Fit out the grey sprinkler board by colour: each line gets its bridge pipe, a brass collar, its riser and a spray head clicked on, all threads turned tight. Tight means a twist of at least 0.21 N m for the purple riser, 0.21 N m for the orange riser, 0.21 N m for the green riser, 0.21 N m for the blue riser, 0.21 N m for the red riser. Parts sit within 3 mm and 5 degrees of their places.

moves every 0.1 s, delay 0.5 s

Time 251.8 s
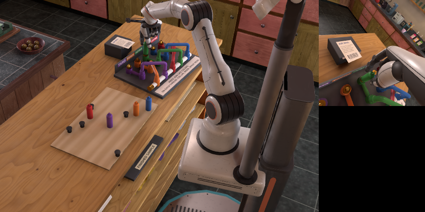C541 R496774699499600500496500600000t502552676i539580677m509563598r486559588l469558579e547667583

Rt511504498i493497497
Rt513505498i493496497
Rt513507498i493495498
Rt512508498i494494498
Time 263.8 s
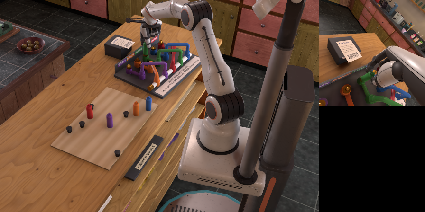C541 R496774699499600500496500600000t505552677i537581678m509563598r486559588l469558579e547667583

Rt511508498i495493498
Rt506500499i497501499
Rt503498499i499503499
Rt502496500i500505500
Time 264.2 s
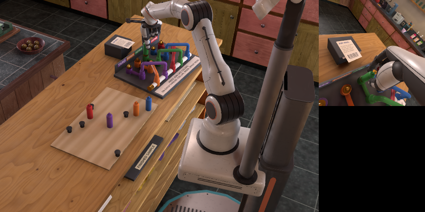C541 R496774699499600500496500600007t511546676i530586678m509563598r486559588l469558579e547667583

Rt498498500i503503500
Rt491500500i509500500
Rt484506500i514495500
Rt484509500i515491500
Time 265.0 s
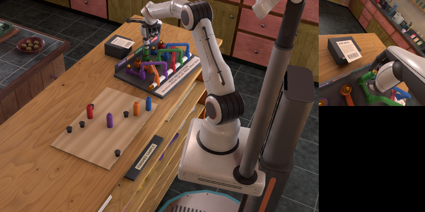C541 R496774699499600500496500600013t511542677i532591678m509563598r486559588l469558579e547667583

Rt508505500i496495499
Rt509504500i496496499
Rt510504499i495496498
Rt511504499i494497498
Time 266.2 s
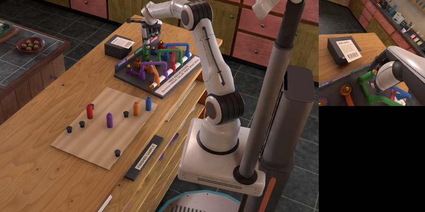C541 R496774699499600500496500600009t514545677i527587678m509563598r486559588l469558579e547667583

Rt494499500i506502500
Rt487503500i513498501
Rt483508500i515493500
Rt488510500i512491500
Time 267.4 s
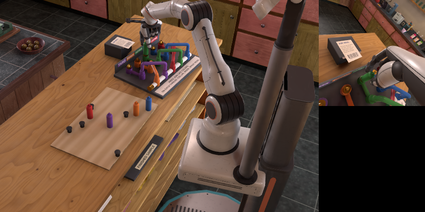C541 R496774699499600500496500600000t503552677i539580677m509563598r486559588l469558579e547667583

Rt513505498i493496497
Rt513506498i493495498
Rt512508498i494494498
Rt510509498i495493498
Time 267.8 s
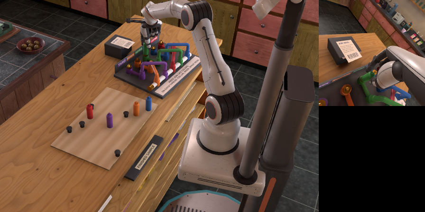C541 R496774699499600500496500600002t506550676i535583678m509563598r486559588l469558579e547667583

Rt505500499i497501499
Rt503497499i499504499
Rt501496499i500505500
Rt497498500i504503500
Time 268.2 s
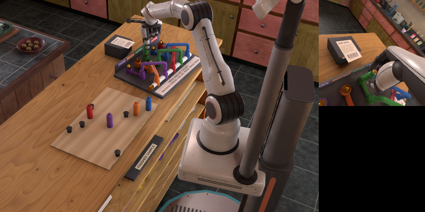C541 R497774699499600500496500600009t516545677i526588678m509563598r486559588l469558579e547667583

Rt489501500i510499500
R501500499t484507500i515494500
Rt484510500i514491500
Rt492510500i508491500
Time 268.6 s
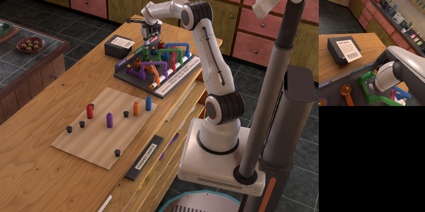C541 R496774699499600500496500600014t520542676i523591677m509563598r486559588l469558579e547667583

Rt501509500i500491499
Rt507509499i495491498
Rt508509499i494492498
Rt508504500i496495499
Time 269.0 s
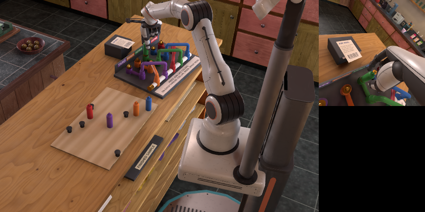C541 R496774699499600500496500600010t507545676i536589678m509563598r486559588l469558579e547667583

Ri496496498
Rt509503499i495497498
Rt511503499i494497498
Rt512504498i493496498
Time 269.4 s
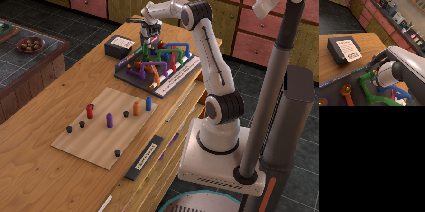C541 R496774699499600500496500600000t504553676i538580677m509563598r486559588l469558579e547667583

Rt513505498i493496498
Rt512507497i493495497
Rt511509497i494494497
hold
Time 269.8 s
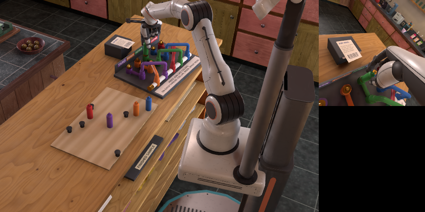C541 R496774699499600500496500600003t507549677i534584678m509563598r486559588l469558579e547667583

Rt503499500i498502500
Rt502496499i500505500
Rt500497499i502504500
Rt493499500i508501500
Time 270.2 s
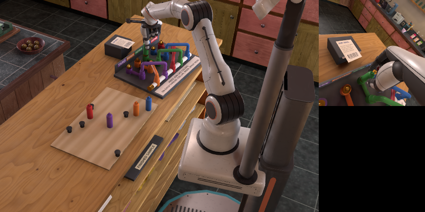C541 R497774700499600500496500600010t517544677i524588678m509563598r486559588l469558579e547667583

Rt486504500i514496500
Rt483509500i515492500
Rt489510500i510491500
Rt497509500i502492499
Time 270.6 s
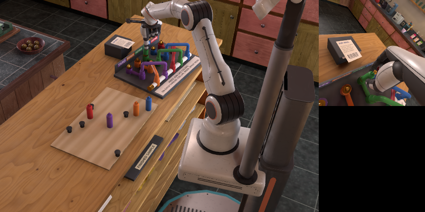C541 R496774699499600500496500600015t520541676i523592677m509563598r486559588l469558579e547667583

Rt505509500i497491499
Rt508509499i495491498
Rt508506500i496495499
Rt508505499i496496498
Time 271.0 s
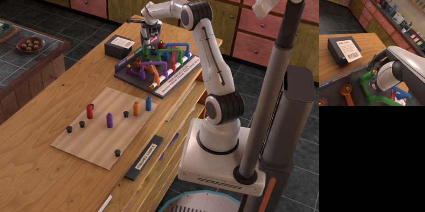C541 R496774699499600500496500600004t502548676i540585678m509563598r486559588l469558579e547667583

Rt509504499i495496498
Rt511504499i494497498
Rt512504499i493497498
Rt512505498i493496497
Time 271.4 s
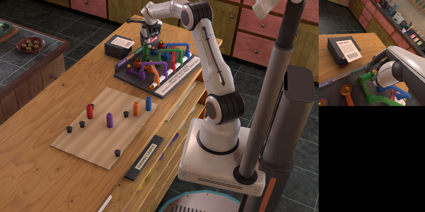C541 R496774699499600500496500600000t504552676i538580678m509563598r486559588l469558579e547667583

Rt512506498i493495498
Rt511507498i494494498
Rt510509498i496493498
Rt505500499i497501499
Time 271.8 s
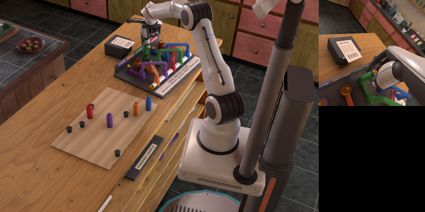C541 R496774700499600500496500600003t508549677i533583678m509563598r486559588l469558579e547667583

Rt503497499i499504500
Rt501497499i500505500
Rt495498500i505503500
Rt488502500i512498500
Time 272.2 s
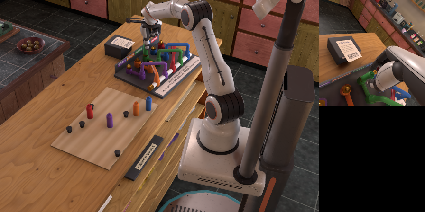C541 R497774699499600500496500600010t518544677i523588678m509563598r486559588l469558579e547667583

Rt484507500i516493500
Rt486510500i513491500
Rt494509500i506492500
Rt502509500i498491499
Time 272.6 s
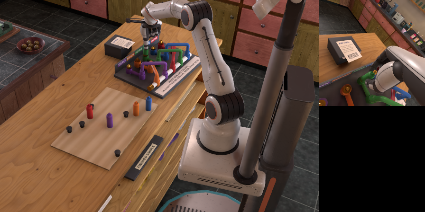C541 R496774699499600500496500600016t519541676i524592678m509563598r486559588l469558579e547667583

Rt507509499i494491498
Rt509506500
Ri496495498
Rt509504499i496496498
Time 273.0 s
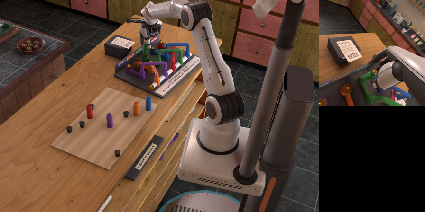C541 R496774699499600500496500600002t501550676i541584678m509563598r486559588l469558579e547667583

Rt510504499i495497498
Rt511504498i494497497
Rt512505498i493496497
Rt513506498i493495498
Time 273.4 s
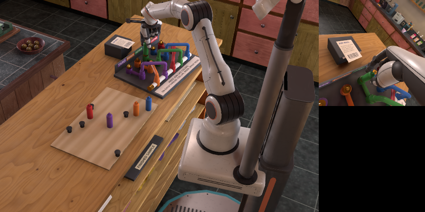C541 R496774699499600500496500600000t504552677i537580678m509563598r486559588l469558579e547667583

Rt512507498i493494498
Rt511508498i495493498
Rt505500500i496501500
Rt503498500i498503500
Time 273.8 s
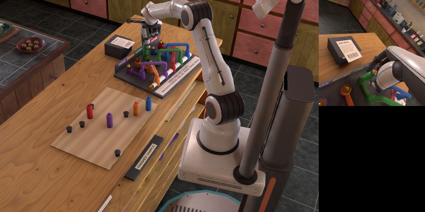C541 R496774699499600500496500600006t510547676i531585678m509563598r486559588l469558579e547667583

Rt502497500i499505500
Rt499498499i503503499
Rt491501499i509500500
Rt485505499i515495500
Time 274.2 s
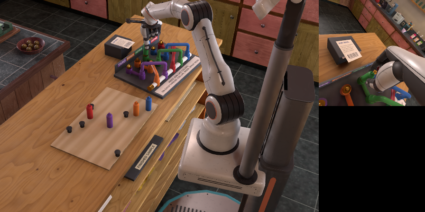C541 R497774700499600500496500600010t518544677i523588678m509563598r486559588l469558579e547667583

Rt484509500i515492500
Rt491509500i509492500
Rt499509500i501492499
Rt506509499i496491498
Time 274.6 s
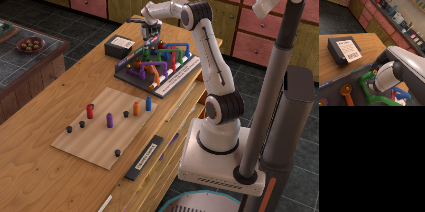C541 R496774699499600500496500600015t517541676i526592677m509563598r486559588l469558579e547667583

Rt508509499i495491498
Rt508506500i496495499
Rt508505500i495496499
Rt510504499i495497498
